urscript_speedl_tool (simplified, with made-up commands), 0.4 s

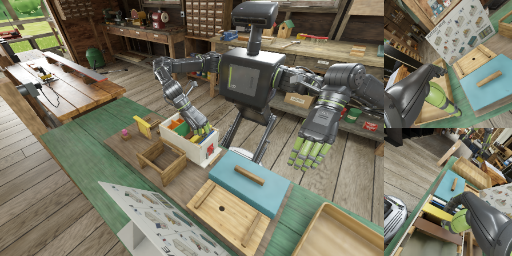R 19 504 583, 10 99 12, 74 0 -67, 20, tips 15 28 125, 24 63 125, 7 63 126, -10 41 62, -21 40 56. L 301 394 356, 0 100 0, 64 0 77, 96, tips 15 12 123, 21 -106 124, 4 -106 125, -13 -107 122, -28 -104 102. Base. Camera 646, -3 63 77, 100 4 0

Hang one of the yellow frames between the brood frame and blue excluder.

right: speedl(in_tool([-0.003, -0.001, 0.007, -0.01, -0.05, -0.01]), a=5)
right: rq_move(243)
right: set_thumb([0.002, -0.002, 0.001])
right: set_index([0.000, 0.000, 0.000])
right: set_middle([0.000, 0.000, 0.000])
right: set_ring([0.000, 0.000, 0.000])
right: set_little([0.000, 0.000, 0.000])
left: speedl(in_tool([0.000, 0.000, 0.000, 0.00, 0.00, 0.00]), a=5)
left: rq_move(0)
left: set_thumb([0.000, 0.000, 0.000])
left: set_index([0.000, 0.000, 0.000])
left: set_middle([0.000, 0.000, 0.000])
left: set_ring([0.000, 0.000, 0.000])
left: set_little([0.000, 0.000, 0.000])
set_base([0.000, 0.000, 0.000])
